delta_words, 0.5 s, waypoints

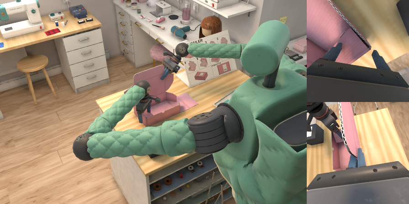R 8 1054 1541, -62 71 -34, -50 -3 86, 3. L -102 1186 1339, 0 100 0, -44 0 -90, 91. Base. Camera 1251, -3 63 78, 100 4 0

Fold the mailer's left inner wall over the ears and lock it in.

R down 2 tipaway 0 close 3 L left 11 down 3 away 18 tipaway 2 cw 21 tipleft 2 close 19 B500500500
